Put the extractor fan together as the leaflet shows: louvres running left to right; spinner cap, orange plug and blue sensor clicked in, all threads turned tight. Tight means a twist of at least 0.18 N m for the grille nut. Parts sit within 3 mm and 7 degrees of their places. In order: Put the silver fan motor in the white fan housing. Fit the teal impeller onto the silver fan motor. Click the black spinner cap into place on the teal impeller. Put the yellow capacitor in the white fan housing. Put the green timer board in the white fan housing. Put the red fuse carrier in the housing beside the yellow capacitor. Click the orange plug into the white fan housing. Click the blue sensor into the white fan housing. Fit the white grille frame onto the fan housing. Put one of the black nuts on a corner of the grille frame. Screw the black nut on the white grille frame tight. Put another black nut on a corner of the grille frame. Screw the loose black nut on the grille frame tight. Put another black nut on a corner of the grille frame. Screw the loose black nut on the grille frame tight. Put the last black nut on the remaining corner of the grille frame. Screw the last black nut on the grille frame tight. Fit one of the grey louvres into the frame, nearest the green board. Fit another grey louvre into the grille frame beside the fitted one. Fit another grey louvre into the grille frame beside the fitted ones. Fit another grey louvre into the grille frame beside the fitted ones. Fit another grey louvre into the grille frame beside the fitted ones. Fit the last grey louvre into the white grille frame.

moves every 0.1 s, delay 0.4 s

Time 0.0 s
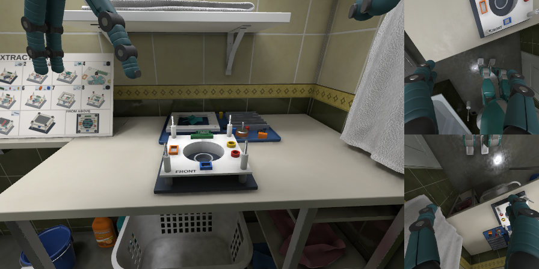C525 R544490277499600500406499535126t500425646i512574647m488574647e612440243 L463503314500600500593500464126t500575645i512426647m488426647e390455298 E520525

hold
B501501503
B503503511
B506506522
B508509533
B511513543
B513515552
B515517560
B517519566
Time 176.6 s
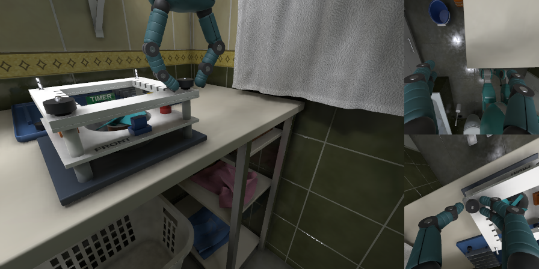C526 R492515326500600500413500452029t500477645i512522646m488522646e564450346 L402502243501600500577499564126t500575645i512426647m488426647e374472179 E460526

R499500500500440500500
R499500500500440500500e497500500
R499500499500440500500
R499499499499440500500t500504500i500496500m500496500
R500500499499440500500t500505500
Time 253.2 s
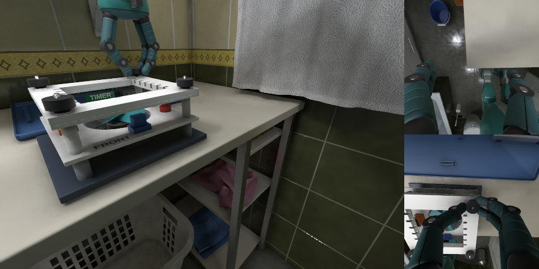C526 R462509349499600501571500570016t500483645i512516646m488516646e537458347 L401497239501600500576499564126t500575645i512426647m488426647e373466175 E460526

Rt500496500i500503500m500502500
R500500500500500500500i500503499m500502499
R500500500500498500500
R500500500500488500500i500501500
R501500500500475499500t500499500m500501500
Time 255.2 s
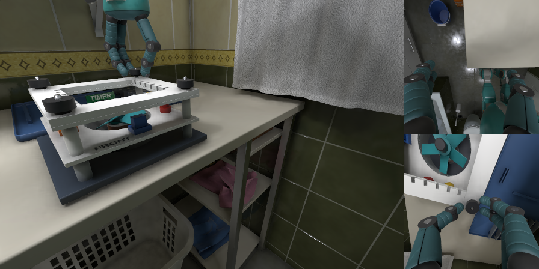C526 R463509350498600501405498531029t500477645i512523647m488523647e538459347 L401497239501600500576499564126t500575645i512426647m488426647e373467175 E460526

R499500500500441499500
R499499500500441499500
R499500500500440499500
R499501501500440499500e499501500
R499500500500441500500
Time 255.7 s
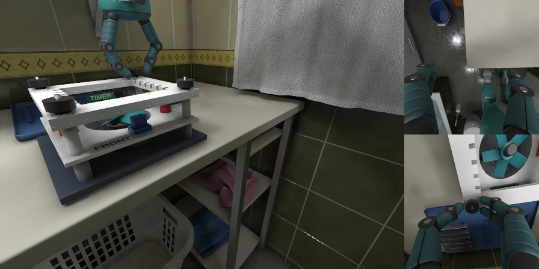C526 R462509350499600502429500429029t500477645i512523647m488523647e538459347 L401497239501600500576499564126t500575645i512426647m488426647e373467175 E460526

R499499500501441500500
R500500500501441499500t500503501i500495500m500495500e499499500
R500501499501441499500t500504501i500494500m500494500
R499500499500443499500t500504500i500494499m500494499
R499500499500453499500t500506500i500499500m500494500
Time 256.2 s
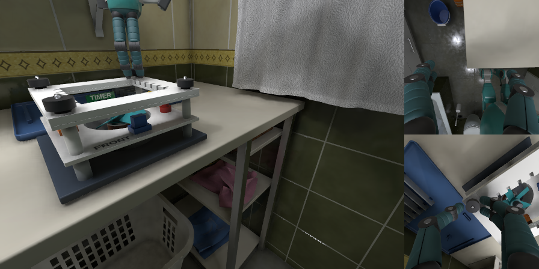C526 R462509350498600501532501405029t500477645i512523647m488523647e537459347 L401497239501600500576499564126t500575645i512426647m488426647e373467175 E460526

R499500500500468500500t500506500m500494500e500498500
R500500501500494500500t500503500m500500499
R501500501500520500500t500504498i500493498m500496498
R501500501500541501500t500508496i500490497m500492497
R501500501500554501500t500510495i500490496m500490496
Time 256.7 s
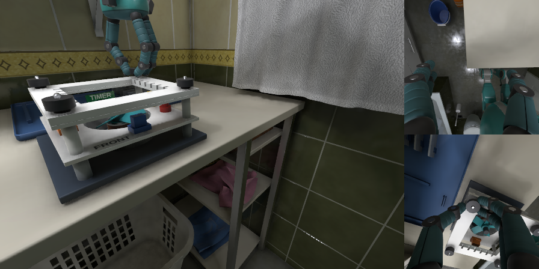C526 R462509350499600501597502474019t500482646i512519647m488517647e537460347 L401497239501600500576499564126t500575645i512426647m488426647e373466175 E460526

R500500501500558501500t500509496i500492497m500492497e499499500
R500500501500559501500t500510496m500491497
R501499500499560501500t500511495i500491497
R501499500499560501500t500512495m500490497e500498500
R501499500500560501500
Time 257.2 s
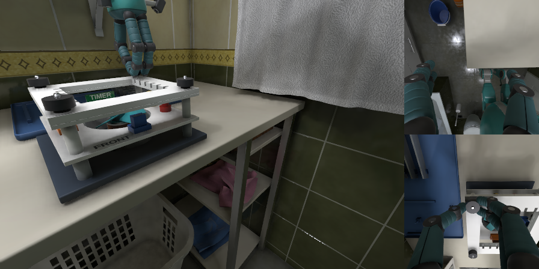C526 R462509350498600501566502425015t500483645i512516646m488515646e537460347 L401496239501600500576499564126t500575645i512426647m488426647e373466175 E460526

R501499499500560501500
R500500499499559501500e499499500
R500500499499559501500
R500499499500560501500
R500499498500560501500e499498500
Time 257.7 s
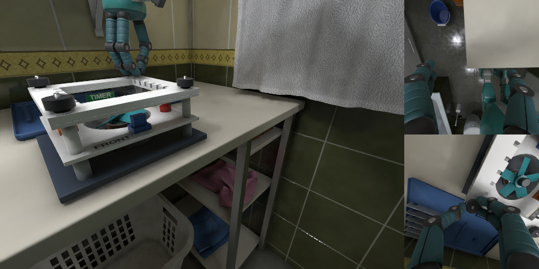C526 R462509350498600502461501408015t500484645i512516646m488515646e538459347 L401496239501600500576499564126t500575645i512426647m488426647e373466175 E460526

R499500498499560501500
R499499498499559501500
R499499498499559501500e500496499
R499500498500560501500
R498500499500560501500
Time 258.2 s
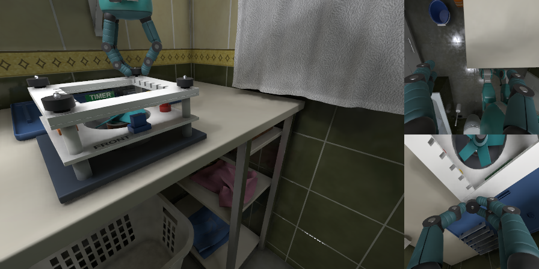C526 R463509350499600502400499494015t500483645i512516646m488515646e538459347 L401496239501600500576499564126t500575645i512426647m488426647e373466175 E460526

R498499499500560501500
R498499499500559501500
R498500499500559501500e500496500
R498499500500559501500
R498499500500560501500
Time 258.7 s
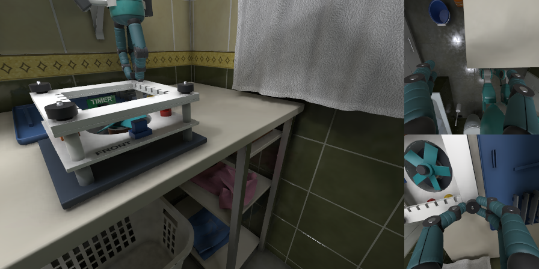C526 R464516353499600501451498587015t500483645i512516646m488515647e539465351 L402503243501600500577499564126t500575645i512426647m488426647e374472179 E460526

R498500501500560502500
R498499501500558502500t500509497i500494498m500493497
R498499501499547501500t500503499i500498499m500497499e499498500
R498500501499535500500t500499500i500501500m500501500
R499499501500519500500t500498500i500502500m500502500
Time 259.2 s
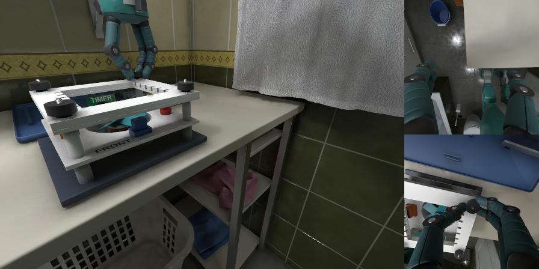C526 R463515353499600502557499582015t500484645i512516646m488515647e538464351 L402503243501600500577499564126t500575645i512426647m488426647e374472179 E460526

Rt500496500i500503500m500502500
R500500500t500495500i500504500m500503500
Ri500504500m500505500
Rt500497500m500505499
R500500500500498500500i500501500m500503499
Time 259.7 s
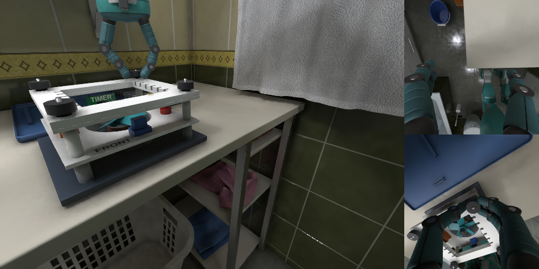C526 R463515354499600501595501531019t500482645i512519647m488518647e538463351 L402502243501600500577499564126t500575645i512426647m488426647e374472179 E460526

R500500500500488500500m500501500
R500500500500475500500
R501500499500459499500m500499500
R501500499501447499500m500499500e501499500
R501501499501441499500
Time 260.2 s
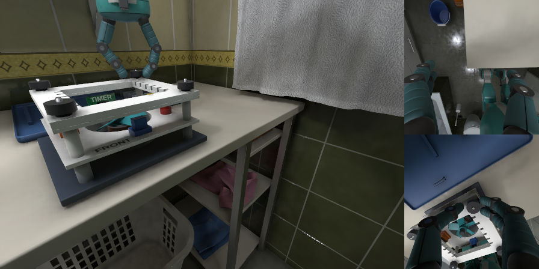C526 R463515354498600501594501535029t500477645i512523647m488523646e538463351 L402502243501600500577499564126t500575645i512426647m488426647e374472179 E460526

R501500500500441499500
R501500500500441499500
R501500500500440499500e502499500
R501500500500440499500
R500499500500441499500
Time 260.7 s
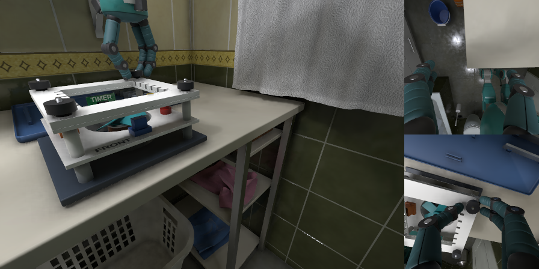C526 R463515353499600502533499594029t500477645i512523647m488523647e538464351 L402502243501600500577499564126t500575645i512426647m488426647e374472179 E460526

R501500501500441499500
R501500501500440500500e503498500
R500500501500440500500
R500500501501440499500
R500501501501441499500
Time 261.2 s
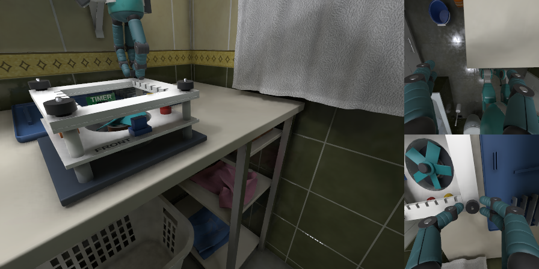C526 R463515353499600501430498571029t500477645i512523647m488523647e539464351 L402502243501600500577499564126t500575645i512426647m488426647e374472179 E460526

R499500501500441499500
R499499501500441499500e499498500
R500500500501440499500
R500499500501440499500
R499500500500440499500
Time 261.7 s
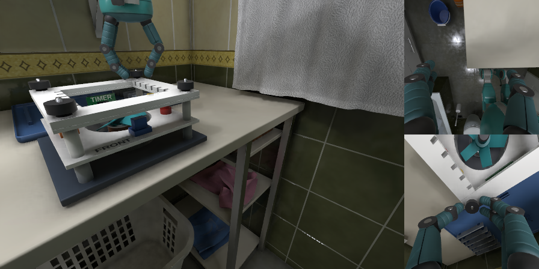C526 R464515354498600501405499468029t500477645i512523647m488523647e539465351 L402502243501600500577499564126t500575645i512426647m488426647e374472179 E460526

R499500501500441499500e499499500
R499500500500440499500
R499499500500440500500
R499500499500441500500t500504500i500495500m500496500
R499500500501441499500m500495500e498499500
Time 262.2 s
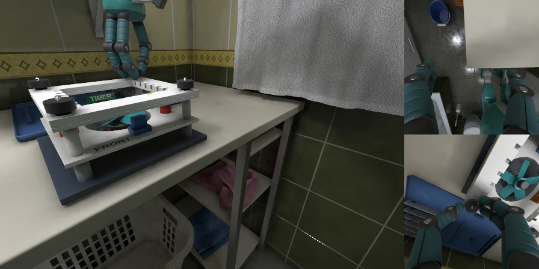C526 R463514354499600501487501401029t500477645i512523647m488523647e538465351 L402502243501600500577499564126t500575645i512426647m488426647e374472179 E460526

R499500499501442499500t500504500i500495500m500495500
R500500499501453500500t500504500i500498500m500495500
R500500500500468500500t500504500i500499499m500495500
R500500501500494500500t500504500m500499500
R500500501500519500500t500502499i500496499m500498499e500497500
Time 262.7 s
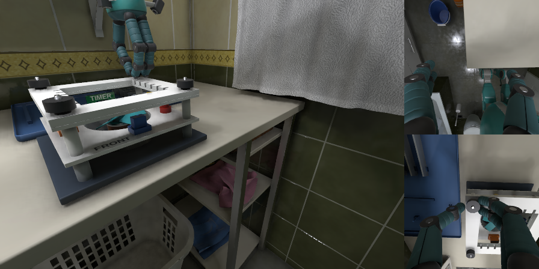C526 R462509350499600501583502445022t500480645i512520647m488519647e537460347 L401497239501600500576499564126t500575645i512426647m488426647e373467175 E460526

R500501501500540500500t500506497i500492498m500494497
R500500501500554501500t500508497i500491498m500491497
R500500500500559501500i500493498
R501500500499560501500t500508497i500493498e500498500
R501500500499559501500t500510496i500492498m500491497
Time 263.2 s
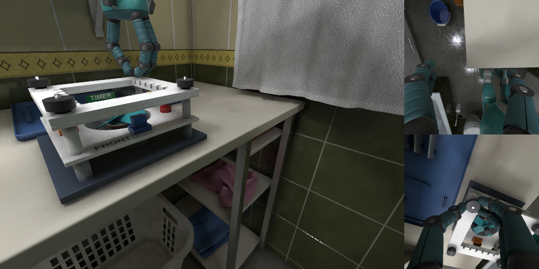C526 R462509350499600501591502459018t500483645i512518646m488517647e537459347 L401497239501600500576499564126t500575645i512426647m488426647e373467175 E460526

R500500500500559501500t500511495i500492497
R500500500500560501500e500499500
R500500499499560501500
R500500499499560501500
R500500499500559501500e500499500
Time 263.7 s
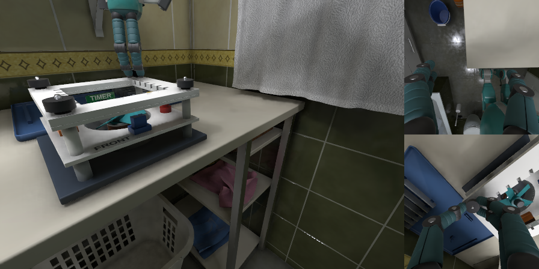C526 R462509350499600501505501400015t500483645i512516646m488515646e538459347 L401497239501600500576499565126t500575645i512426647m488426647e373467175 E460526

R500500499500559501500
R500500499499560501500
R500500499499560501500e499498500
R499500499500559501500
R499500498500560501500
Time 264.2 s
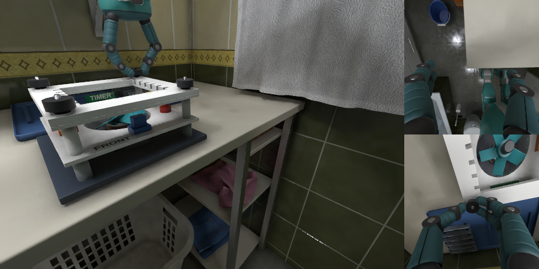C526 R463509350499600502412500452015t500483645i512516646m488515646e538459347 L401497239501600500576499564126t500575645i512426647m488426647e373467175 E460526

R499500499499560501500e500497500
R498500499499560501500
R498499499500559501500
R498500499500559501500
R498500499500560501500
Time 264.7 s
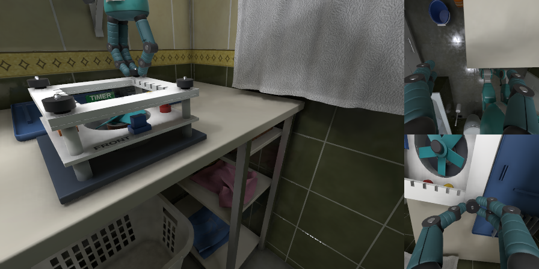C526 R463509350499600501419498558015t500483645i512516646m488515646e538459347 L401497239501600500576499564126t500575645i512426647m488426647e373467175 E460526

R498499500500560501500e499499500
R498500500500559501500
R498500501500560501500i500493498m500490496
R498500501500558501500t500508497i500495498m500493497e499496499
R499499501500548501500t500503499i500498499m500497499
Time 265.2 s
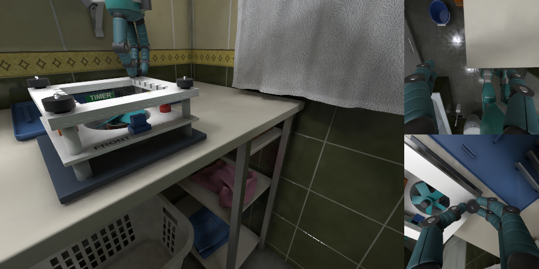C526 R462509349499600501516499599015t500484644i512516646m488515646e538458347 L401497239501600500576499564126t500575645i512426647m488426647e373466175 E460526

R499500501500534501500t500499500i500501500m500501500
R499500500500519501500t500498500i500502500m500502500
Rt500496500i500503500m500503500
R500500500t500496500i500503500m500503500
Rt500498500
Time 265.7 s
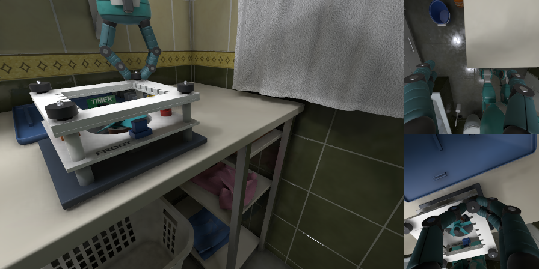C526 R463516353499600502591501541016t500483645i512517646m488516646e538464351 L402503243501600500577499564126t500575645i512426647m488426647e374472179 E460526

R500500500500498499500i500502500
R500500500500488499500i500501500m500502500
R500500500500474500500t500499501i500501500
R501500500500459500500t500498501
R501500499500447499500i500501500
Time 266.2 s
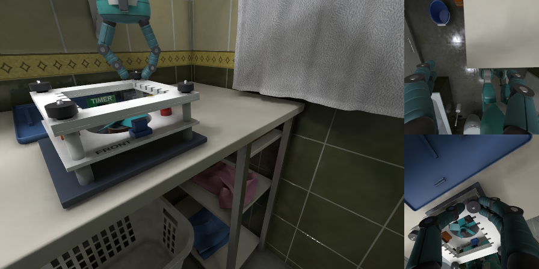C526 R463516353498600502595501531025t500479645i512521646m488520647e539464351 L402503243501600500577499564126t500575645i512426647m488426647e374472179 E460526

R501500499500442499500e500498500
R501500500501440499500t500499500
R501500500501440499500
R501500500500441499500
R501500500500441499500
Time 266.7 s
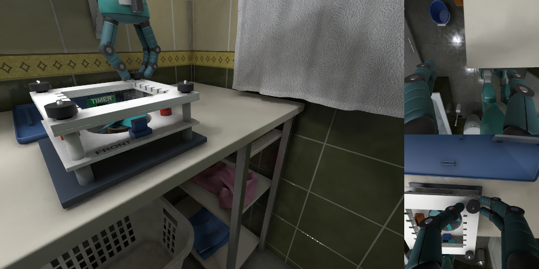C526 R463516353499600501553500585028t500478645i512522646m488522647e538465351 L402503243501600500577499564126t500575645i512426647m488426647e374472179 E460526

R501500500500440499500e501498500
R500500501500440499500
R500499501501441499500
R501500501501440499500
R500500501500440499500
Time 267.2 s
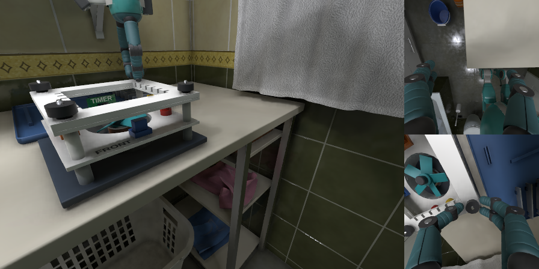C526 R463516353499600501448498585029t500477645i512522646m488522647e539465351 L402503243501600500577499564126t500575645i512426647m488426647e374472179 E460526

R500500501500441499500e501498500
R500500501500441499500
R500500501500441499500
R499500500500440499500
R499500500500440500500
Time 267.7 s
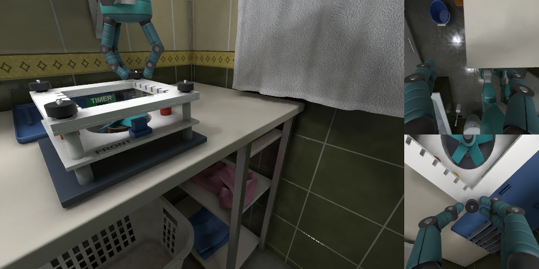C526 R463515354499600501401499490029t500477645i512522646m488522647e539465351 L402503243501600500577499564126t500575645i512426647m488426647e374472179 E460526

R499500501501440500500e500497500
R499500501501440499500
R499499500501441499500
R499500499500441499500
R499500499500440499500t500504500i500496500m500496500
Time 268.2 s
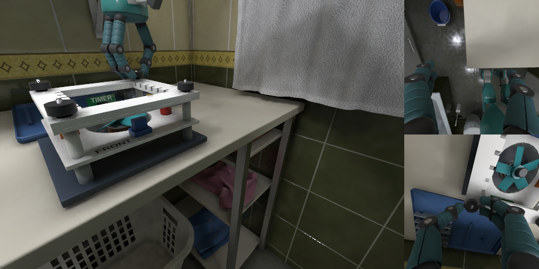C526 R463515354498600501465500406029t500477645i512522646m488522647e539466351 L402503243501600500577499564126t500575645i512426647m488426647e374472179 E460526

R499500500501440499500t500505500i500495500m500495500
R500500500501443499500t500505500m500495500e501497500
R500500499500453499500t500505500i500498500m500495500
R500500500500468500500t500505500i500500499m500495500
R500500500500494500500t500501500i500499500m500499500
